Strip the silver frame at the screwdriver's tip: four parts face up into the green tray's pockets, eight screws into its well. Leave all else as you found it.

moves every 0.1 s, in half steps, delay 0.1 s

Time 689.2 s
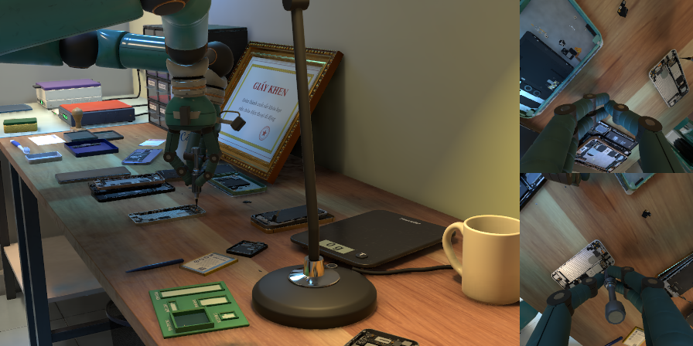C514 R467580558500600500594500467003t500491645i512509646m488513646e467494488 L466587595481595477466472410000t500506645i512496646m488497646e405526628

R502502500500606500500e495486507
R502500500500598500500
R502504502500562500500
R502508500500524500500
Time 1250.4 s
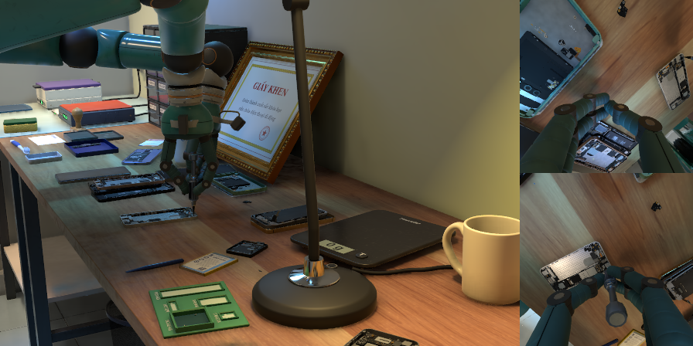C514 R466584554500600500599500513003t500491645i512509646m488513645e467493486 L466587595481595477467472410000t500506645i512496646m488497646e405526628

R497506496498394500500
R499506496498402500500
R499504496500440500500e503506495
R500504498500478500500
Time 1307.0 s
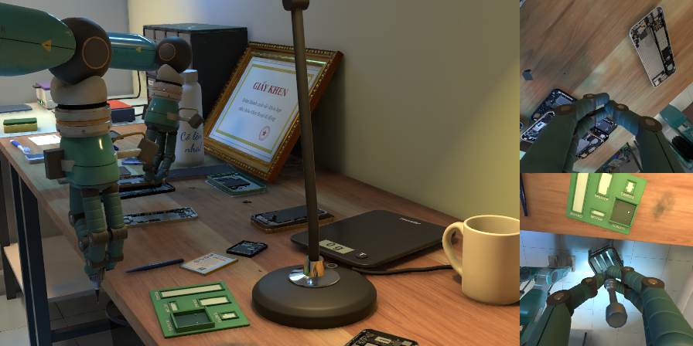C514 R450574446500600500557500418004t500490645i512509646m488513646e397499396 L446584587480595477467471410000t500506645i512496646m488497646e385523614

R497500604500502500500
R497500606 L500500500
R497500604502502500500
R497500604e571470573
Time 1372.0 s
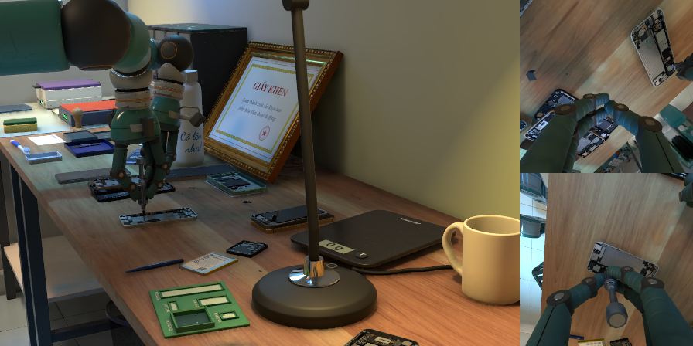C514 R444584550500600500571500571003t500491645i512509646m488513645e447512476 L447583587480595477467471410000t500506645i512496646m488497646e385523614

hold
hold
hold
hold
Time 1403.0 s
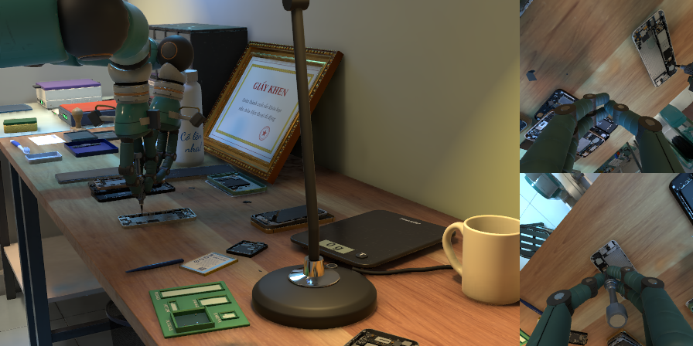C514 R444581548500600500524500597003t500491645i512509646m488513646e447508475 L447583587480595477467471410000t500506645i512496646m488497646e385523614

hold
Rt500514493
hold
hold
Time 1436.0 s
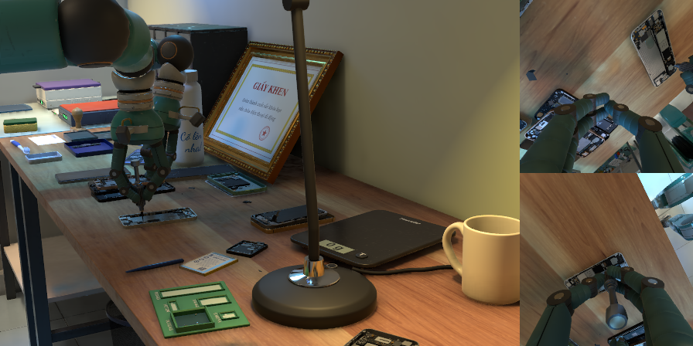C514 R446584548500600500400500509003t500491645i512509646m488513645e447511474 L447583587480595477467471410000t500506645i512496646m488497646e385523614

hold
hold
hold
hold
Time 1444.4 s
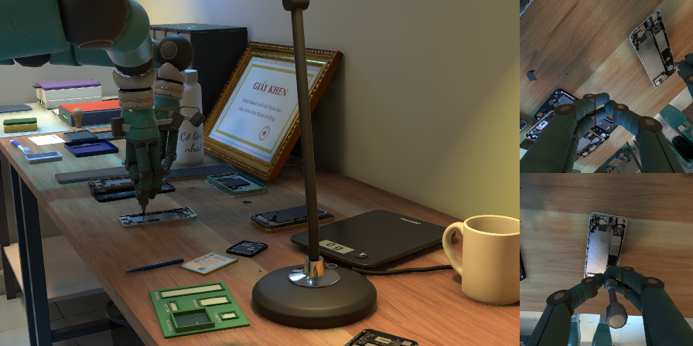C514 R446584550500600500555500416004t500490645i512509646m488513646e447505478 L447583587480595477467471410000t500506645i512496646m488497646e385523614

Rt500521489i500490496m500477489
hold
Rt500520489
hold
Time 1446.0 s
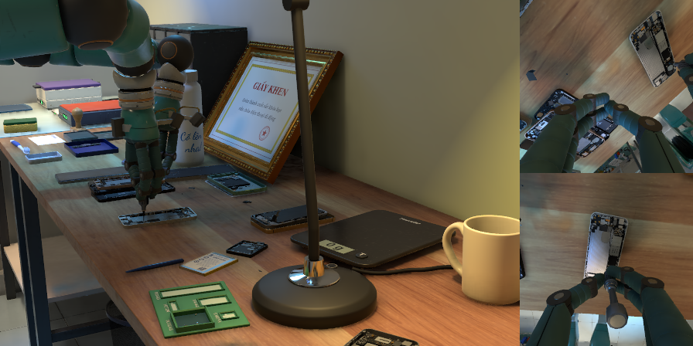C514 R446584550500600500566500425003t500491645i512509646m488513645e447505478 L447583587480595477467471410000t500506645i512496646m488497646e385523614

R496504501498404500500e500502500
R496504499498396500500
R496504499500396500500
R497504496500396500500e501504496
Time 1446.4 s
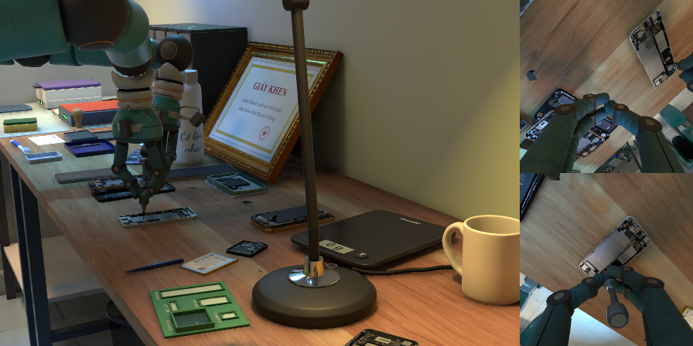C514 R445584550500600500597500476003t500491645i512509646m488513645e447506478 L447583587480595477467471410000t500506645i512496646m488497646e385523614

R497504496498394500500
R497504496498394500500
R497504496500402502500e501506494
R499504496500438502500
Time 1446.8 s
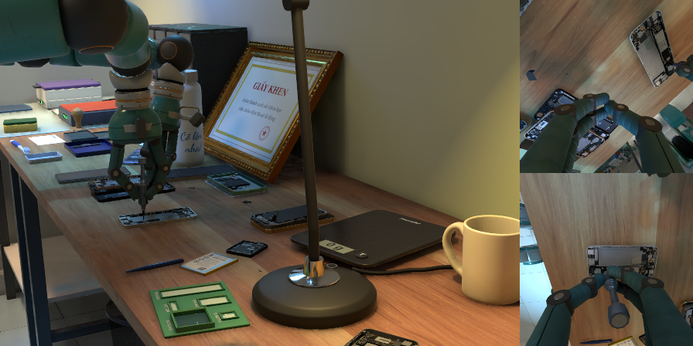C514 R444584550500600500587500550003t500491645i512509646m488513645e447507478 L447583587480595477467471410000t500506645i512496646m488497646e385523614

R500504498500476500500
hold
hold
hold
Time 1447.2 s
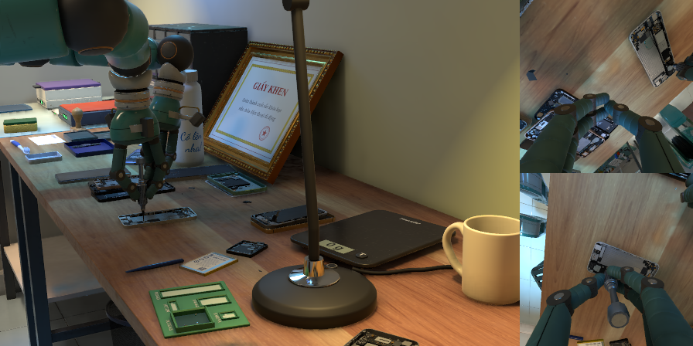C514 R444584550500600500570500571003t500491645i512509646m488513645e447507477 L447583587480595477467471410000t500506645i512496646m488497646e385523614

hold
hold
hold
hold
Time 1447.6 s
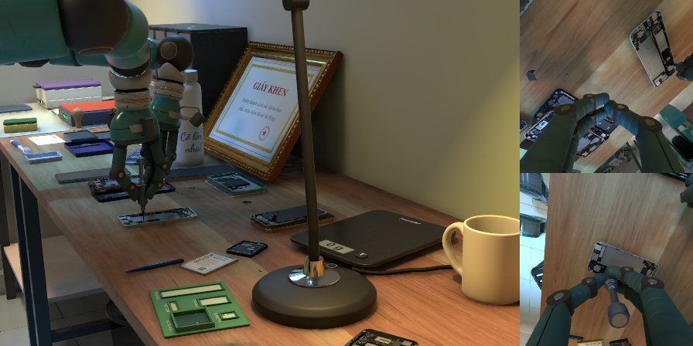C514 R444584549500600500570500571003t500491645i512509646m488513645e447507477 L447583587480595477467471410000t500506645i512496646m488497646e385523614

hold
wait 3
R500504498500494500500
R500504498498470500500
R500504498498442500500
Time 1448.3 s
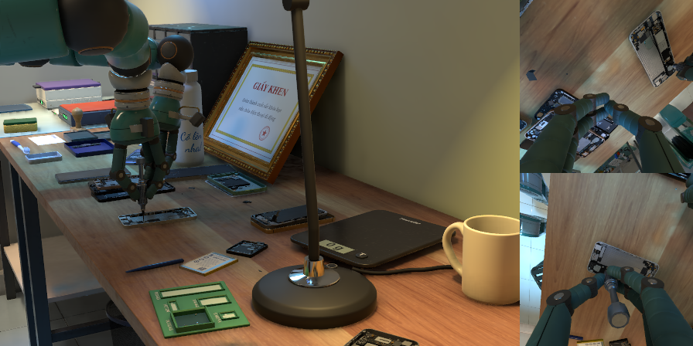C514 R444584549500600500567500574003t500491645i512509646m488513645e447507477 L447583587480595477467471410000t500506645i512496646m488497646e385523614

R499504496500418500500e500500500
R501504494500402500500
R501504496500396500500
R501504496498394500500
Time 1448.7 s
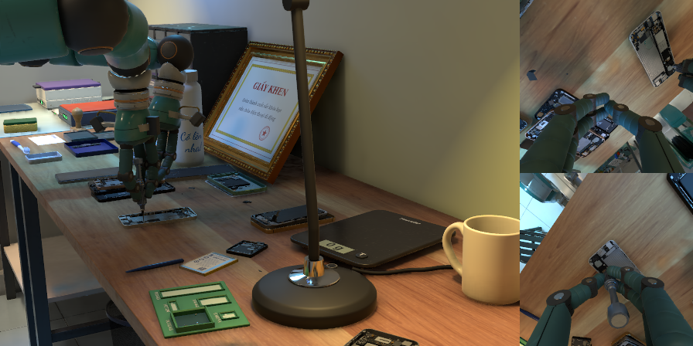C514 R444584549500600500512500599003t500491645i512509646m488513645e447508476 L447583587480595477467471410000t500506645i512496646m488497646e385523614

R501504496498394500500e500502500
R504504497498396500500
R504504497498396500500
R504504497500402502500
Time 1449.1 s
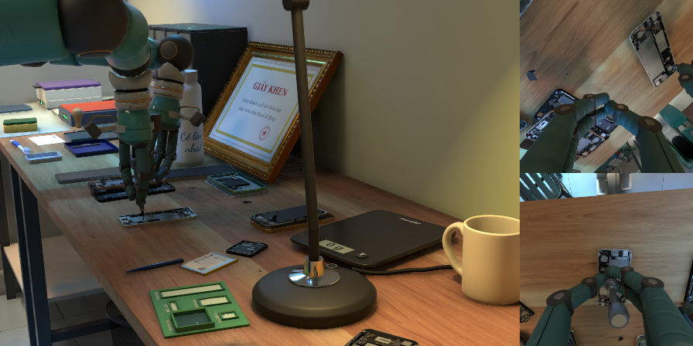C514 R445584548500600500440500580003t500491645i512509646m488513645e447508476 L447583587480595477467471410000t500506645i512496646m488497646e385523614

R502504498500436502500
R500504500500474500500e500496500
R500504500
hold
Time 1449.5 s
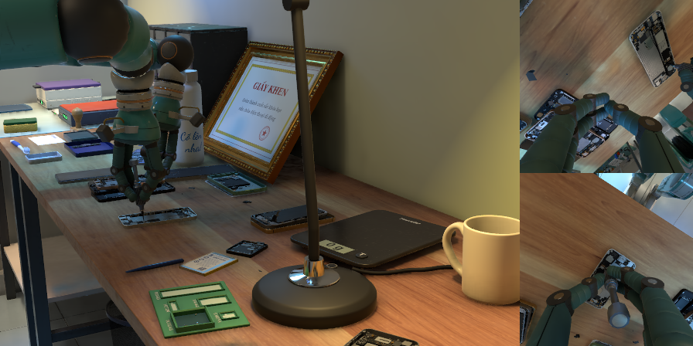C514 R445584548500600500415500552003t500491645i512509646m488513645e447508475 L447583587480595477467471410000t500506645i512496646m488497646e385523614

hold
hold
hold
hold
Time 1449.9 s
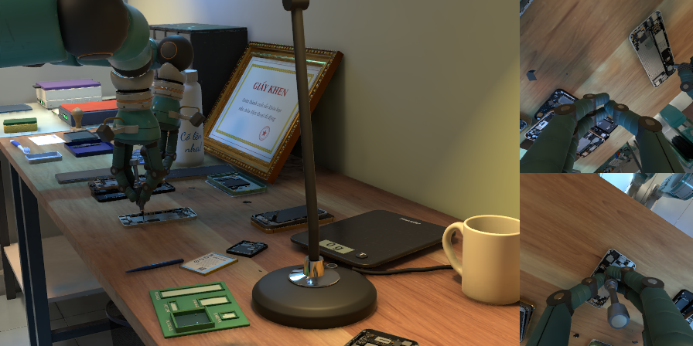C514 R445584548500600500415500552003t500491645i512509646m488513645e447508475 L447583587480595477467471410000t500506645i512496646m488497646e385523614

hold
hold
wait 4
R500504500498470500500
R502504500498440500500
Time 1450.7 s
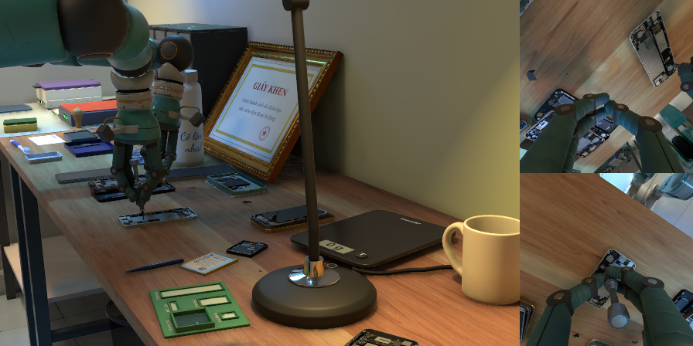C514 R445584548500600500413500550003t500491645i512509646m488513645e447508475 L447583587480595477467471410000t500506645i512496646m488497646e385523614

R502504500500416500500
R502504500500402500500e500502500
R504504501498396500500
R503504504498396500500
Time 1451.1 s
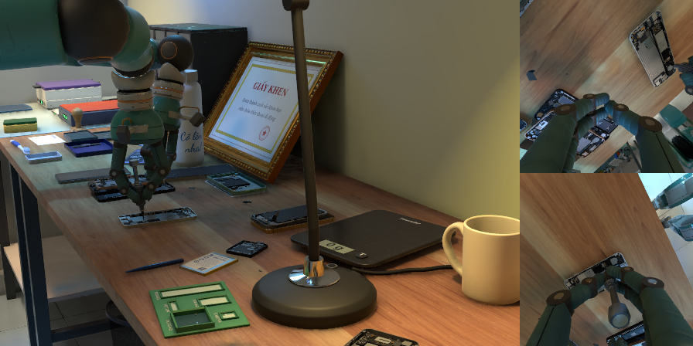C514 R446584548500600500401500489003t500491645i512509646m488513645e447509475 L447583587480595477467471410000t500506645i512496646m488497646e385523614

R503504504500396500500e500504502
R502504502500396500500
R500504502500396500500
R499504504498402500500e499500506
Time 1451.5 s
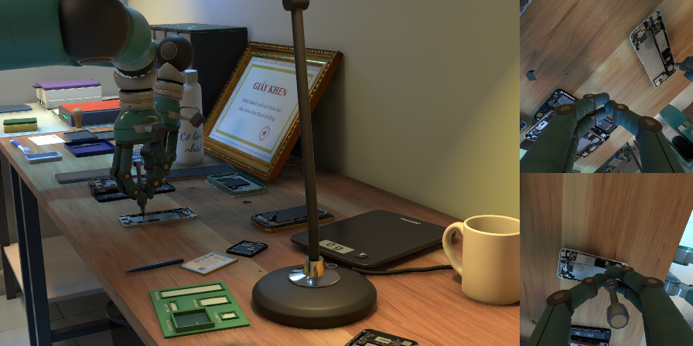C514 R446584549500600500428500430003t500491645i512509646m488513645e447510476 L447583587480595477467471410000t500506645i512496646m488497646e385523614

R500504502498436500500
hold
hold
hold
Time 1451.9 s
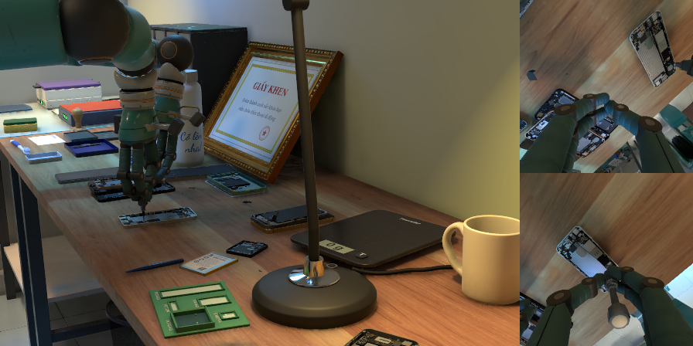C514 R446584549500600500467500405003t500491645i512509646m488513645e447510476 L447583587480595477467471410000t500506645i512496646m488497646e385523614

R500504500
hold
hold
hold
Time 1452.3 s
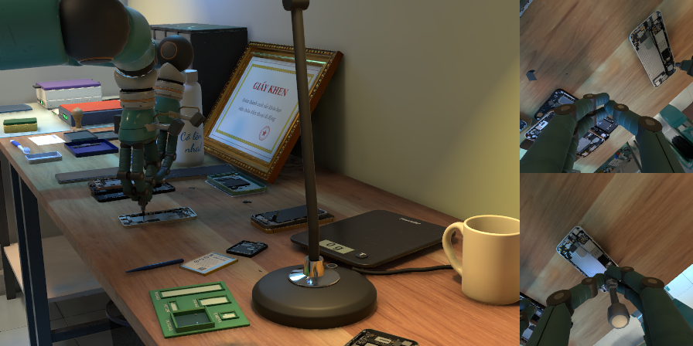C514 R446584549500600500467500405003t500491645i512509646m488513645e447510477 L447583587480595477467471410000t500506645i512496646m488497646e385523614

hold
hold
hold
hold
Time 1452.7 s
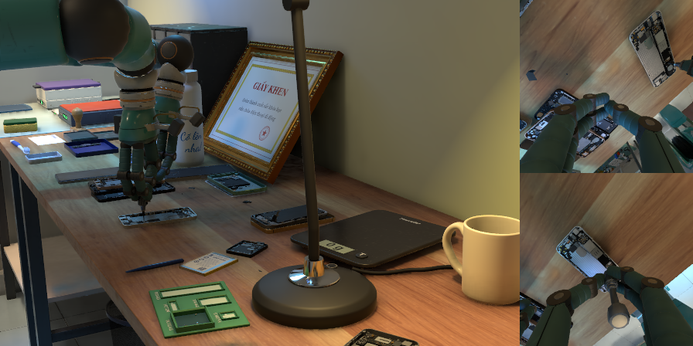C514 R446584549500600500467500406003t500491645i512509646m488513645e447510477 L447583587480595477467471410000t500506645i512496646m488497646e385523614

hold
hold
hold
R500502500
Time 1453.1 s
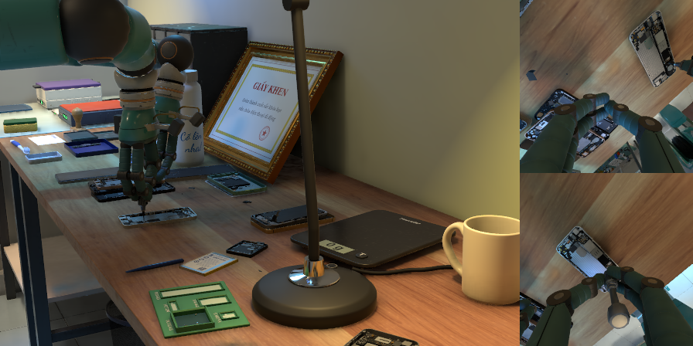C514 R446584549500600500467500405003t500491645i512509646m488513645e447510477 L447583587480595477467471410000t500506645i512496646m488497646e385523614

R500500500
R500498500
R500494500
R500492500t500514494i500494497m500481491
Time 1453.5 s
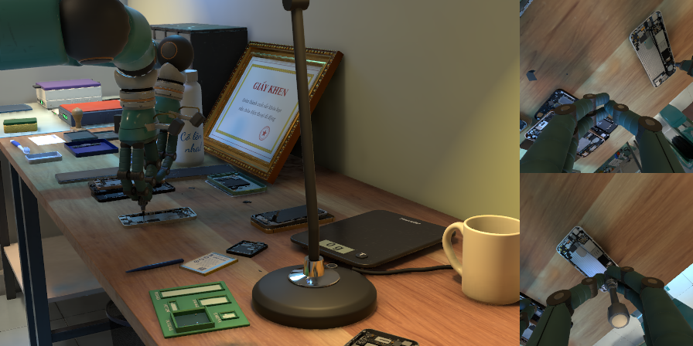C514 R446584549500600499467499405003t500491645i512509646m488513645e447509477 L447583587480595477467471410000t500506645i512496646m488497646e385523614

R500488500t500513495
R500488498500506500500t500513494
R500490498500542500500i500495498m500482492
R500496498502580500500
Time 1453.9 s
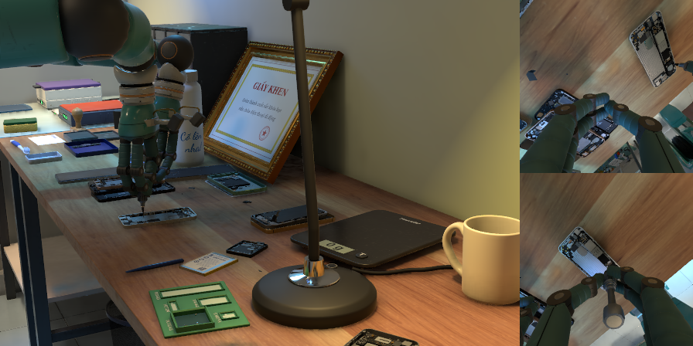C514 R446582549500600499462499407004t500490646i512509646m488513645e447508476 L447583587480595477467471410000t500506645i512496646m488497646e385523614

R500500498502598500500e500494498
R497502496500602500500t500516492i500493497m500480491
R497500496500604500500t500519491i500491497m500479490
R497500496500604500500t500521489i500490496m500477489
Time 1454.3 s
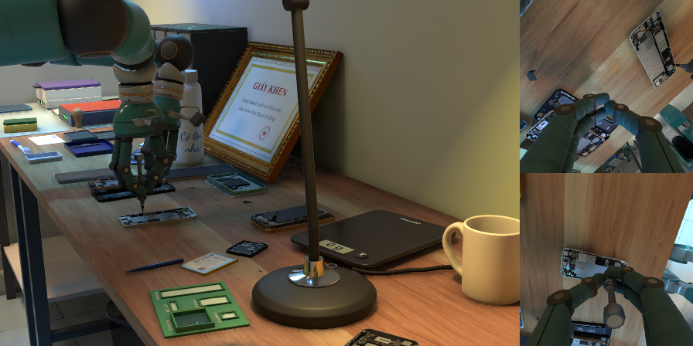C514 R446581549500600500416500446004t500490645i512509646m488513645e447508475 L447583587480595477467471410000t500506645i512496646m488497646e385523614

R498500498500604500500e500492498
R498500498500602500500t500520489i500490495
R496500499500602500500
R496498501500604500500e500496498
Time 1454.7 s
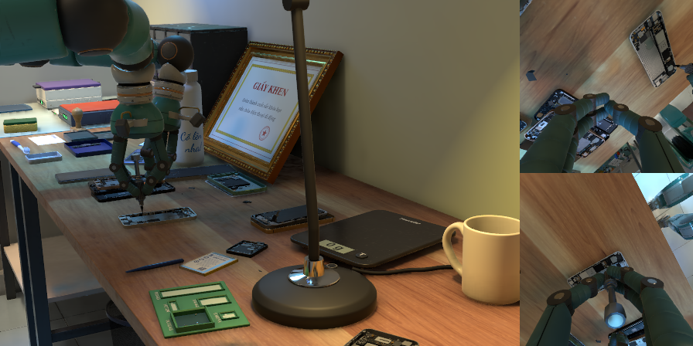C514 R445581548500600500404500529003t500490645i512508646m488513645e447507475 L447583587480595477467471410000t500506645i512496646m488497646e385523614

R496500501500604500500
R496500503500604500500e499492504
R496500503502604500500
R498500502502604500500
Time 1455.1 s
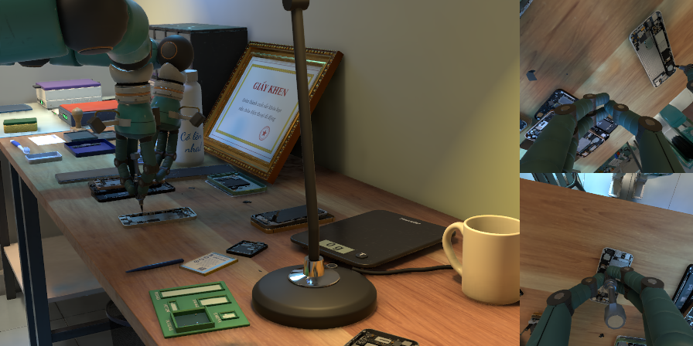C514 R445581548500600500451500587003t500490645i512508646m488513645e447506476 L447583587480595477467471410000t500506645i512496646m488497646e385523614

R498500500500604500500e499494506
R498500502500596500500
R498500502500560500500
R498500502500522500500
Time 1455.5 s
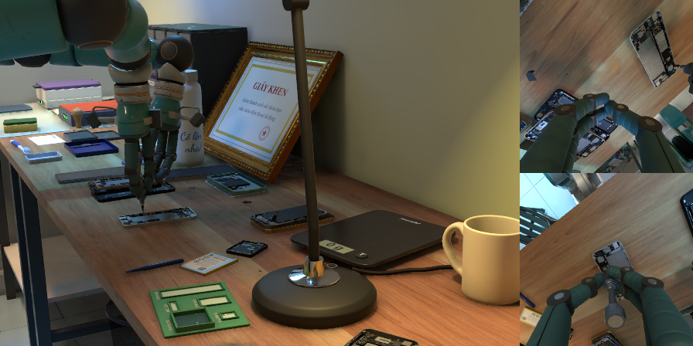C514 R444581549500600500514500599003t500490645i512508646m488513645e447505476 L447583587480595477467471410000t500506645i512496646m488497646e385523614

R500500500t500518491i500492497m500479490
Rt500514494i500496499m500482492
Ri500496498
Ri500495498
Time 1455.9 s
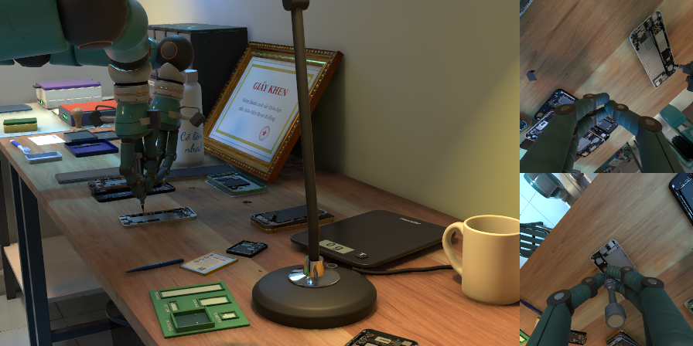C514 R444581549500600500523500597004t500490645i512509646m488513645e447505476 L447583587480595477467471410000t500506645i512496646m488497646e385523614

Rt500514493
hold
hold
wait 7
R500500502500544500500
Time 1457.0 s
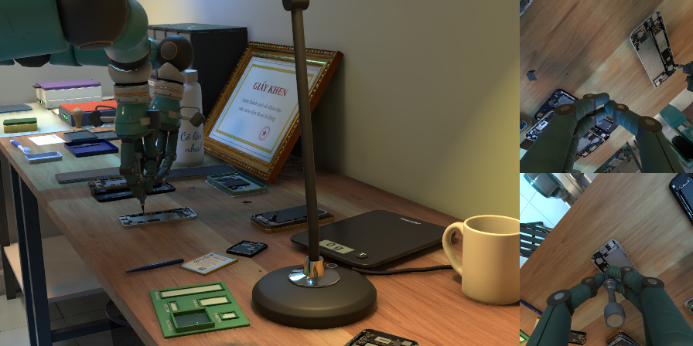C514 R444581549500600500523500597004t500490645i512509646m488513645e447505476 L447583587480595477467471410000t500506645i512496646m488497646e385523614

R501500504500586500500e499492504
R501500504502602500500t500515492i500494497
R501498504502604500500t500518491i500492497m500480491
R501498504500606500500t500520490i500491496m500478490e498492502
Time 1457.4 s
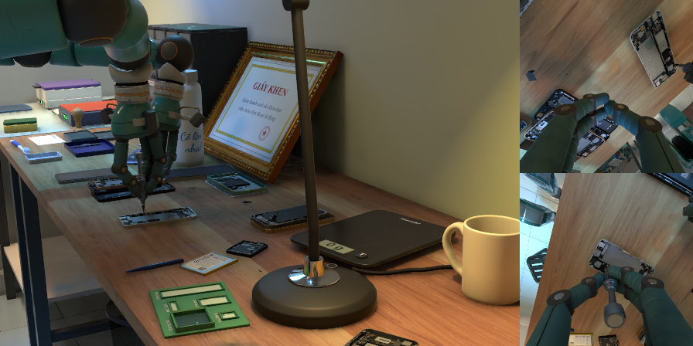C514 R444582549500600500566500575004t500490645i512509646m488513645e447504477 L447583587480595477467471410000t500506645i512496646m488497646e385523614

R503500504500606500500t500521489i500490496m500478489
R503500504500606500500
R504502501500606500500m500477489e498492502
R504500499502604500500
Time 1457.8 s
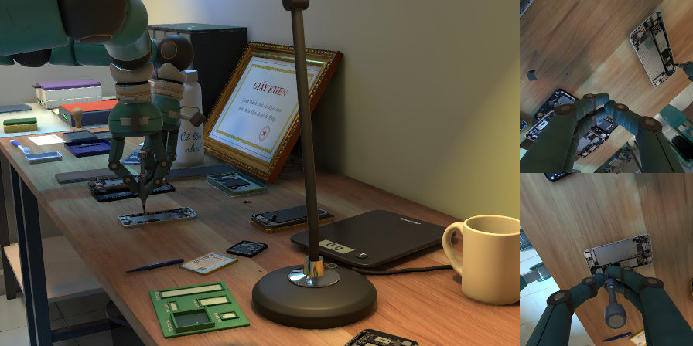C514 R445581550500600500600500506003t500491645i512509646m488513645e446503478 L447583587480595477467471410000t500506645i512496646m488497646e385523614

R504498501502604500500
R504500499500604500500e498490502
R504500499500598500500
R502504500500562500500
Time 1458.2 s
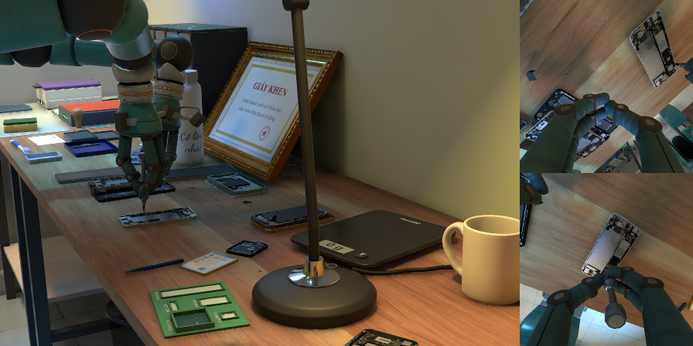C514 R446582550500600500570500428003t500491645i512509646m488513645e446501479 L447583587480595477467471410000t500506645i512496646m488497646e385523614

R500510500500524500500
R498512500t500518490i500492496m500479490
R500510500t500514493i500495498m500482492
R500508500
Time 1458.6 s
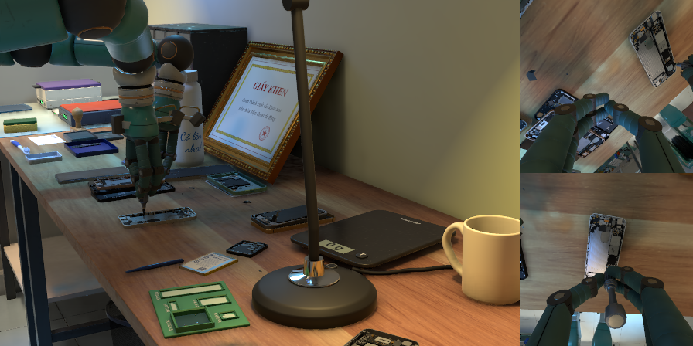C514 R446583550500600500555500416003t500491645i512509646m488513645e446502479 L447583587480595477467471410000t500506645i512496646m488497646e385523614

hold
R500504500
hold
R500504500t500515493i500494498
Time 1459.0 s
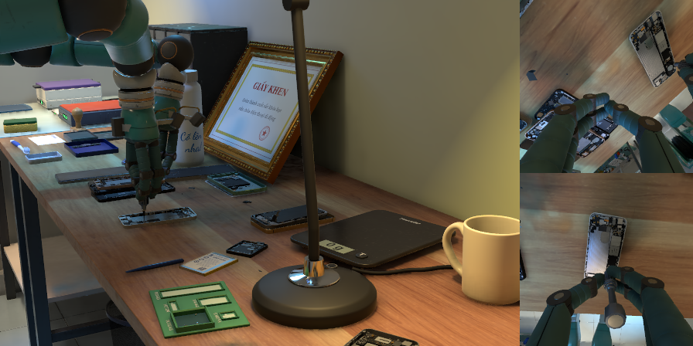C514 R446584550500600500555500417004t500490645i512509646m488513645e446502479 L447583587480595477467471410000t500506645i512496646m488497646e385523614

Rt500518491i500492497m500480491
Rt500520490i500491496m500478490
Rt500521489i500490496m500477489
hold
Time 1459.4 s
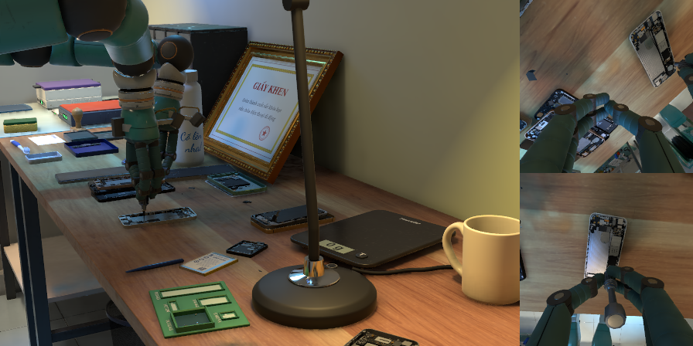C514 R446584550500600500555500417003t500490645i512509646m488513645e446502479 L447583587480595477467471410000t500506645i512496646m488497646e385523614

hold
hold
hold
hold
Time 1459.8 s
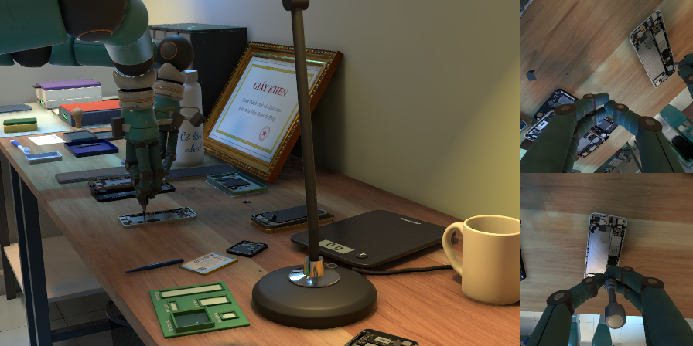C514 R446584550500600500555500417003t500491645i512509646m488513645e446502479 L447583587480595477467471410000t500506645i512496646m488497646e385523614

hold
hold
hold
hold
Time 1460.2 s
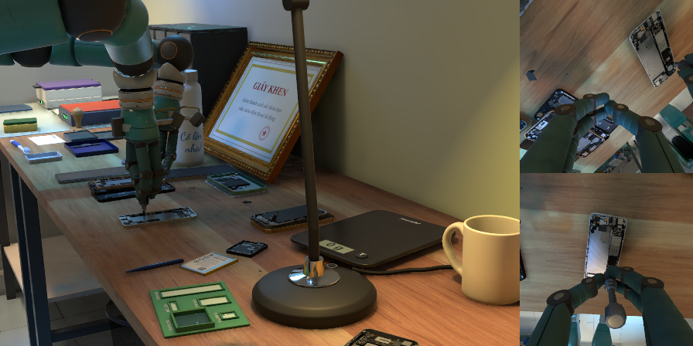C514 R446584550500600500555500417003t500491645i512509646m488513645e446502479 L447583587480595477467471410000t500506645i512496646m488497646e385523614

hold
R500500500
R500498500
R500498500
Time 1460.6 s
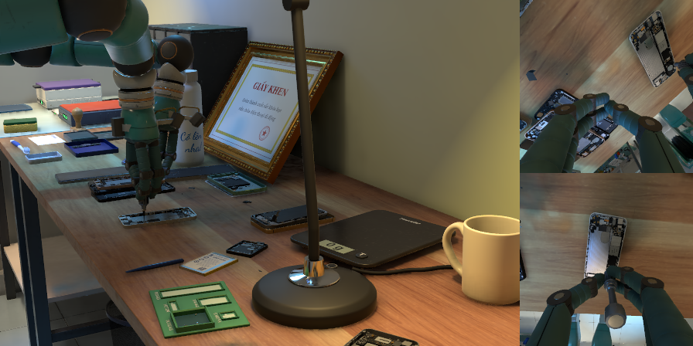C514 R446584550500600500555500417003t500491645i512509646m488513645e446502479 L447583587480595477467471410000t500506645i512496646m488497646e385523614

Rt500515493i500494498m500481492
R500500500t500514493i500495498m500482492
R500502500
R500504500
R500504500
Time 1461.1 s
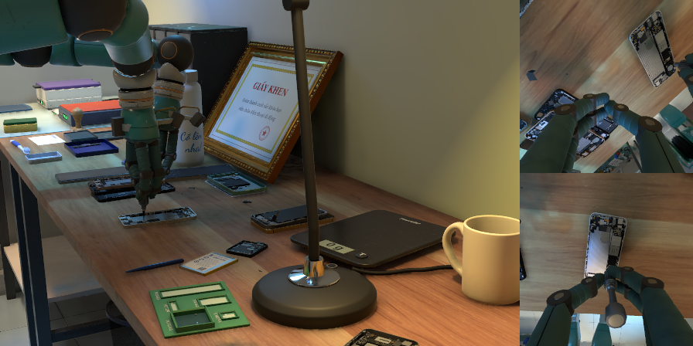C514 R446584550500600500555500417004t500490645i512509646m488513646e446502479 L447583587480595477467471410000t500506645i512496646m488497646e385523614

hold
Rt500517492i500493497m500481491
Rt500519490i500491496m500479490
Rt500521489i500490495m500478489
